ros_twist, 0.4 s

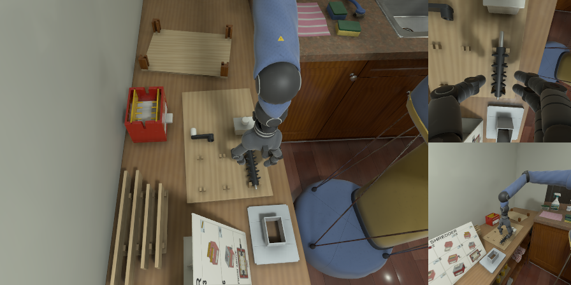R 613 -98 93, -1 -1 -100, -100 2 0, 57, tips 0 -40 177, 15 39 178, -15 39 178. Base. Camera 802 262 843, -8 -50 -86, -99 12 2

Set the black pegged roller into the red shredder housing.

twist: {linear: {x: 0.002, y: -0.009, z: -0.034}, angular: {x: 0.03, y: -0.01, z: 0.00}}
gripper: {position: 0.044}
thumb: {thumb_x: 0.000, thumb_y: 0.020, thumb_z: 0.000}
index: {index_x: 0.000, index_y: -0.018, index_z: 0.000}
middle: {middle_x: 0.000, middle_y: -0.018, middle_z: 0.000}
cmd_vel: {linear: {x: 0.000, y: 0.000}, angular: {z: 0.000}}
